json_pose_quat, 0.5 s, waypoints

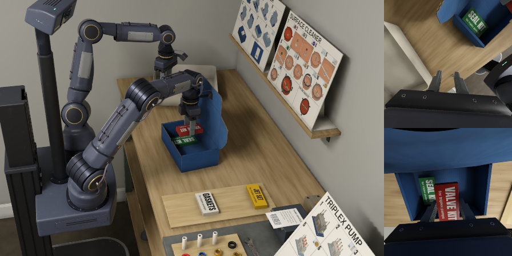R 498 25 984, 0 0 -100, 9 -100 0, 51. L 463 291 1062, 0 0 -100, -74 -67 0, 30. Base. Camera -1 -1622 2102, 25 80 -54, 96 -27 4
{"right": {"position": [0.498, 0.025, 0.984], "rotation": [0.002, 0.999, 0.044, -0.001], "gripper": 0.051}, "left": {"position": [0.463, 0.291, 1.062], "rotation": [0.001, 0.914, -0.406, 0.002], "gripper": 0.030}, "base": [0.000, 0.000, 0.000]}

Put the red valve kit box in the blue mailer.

{"right": {"position": [0.503, 0.025, 0.888], "gripper": 0.049}, "left": {"rotation": [-0.001, 0.914, -0.405, 0.002]}}
